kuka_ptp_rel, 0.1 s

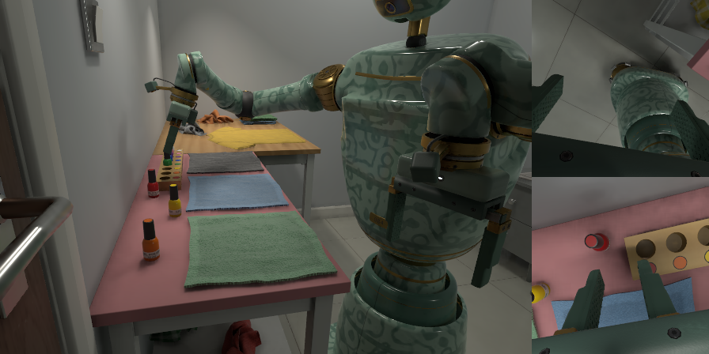R joints 66 65 -34 112 112 -128 97, 535 -401 928, 32 -10 -94, -33 -94 -1, 35. L joints 102 65 -79 137 137 -120 113, 380 250 909, -1 0 -100, 0 -100 0, 110. Torso joints 205. Base. Camera 764 450 1132, -50 -80 -32, -85 53 2

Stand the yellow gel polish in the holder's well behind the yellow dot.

R: PTP_REL {A1 2.59, A2 -2.71, A3 -2.77, A4 0.25, A5 0.77, A6 -2.23, A7 4.22}
R: GRIP(38.4)
L: PTP_REL {A1 0.09, A2 -0.01, A3 0.00, A4 0.01, A5 0.09, A6 -0.04, A7 0.05}
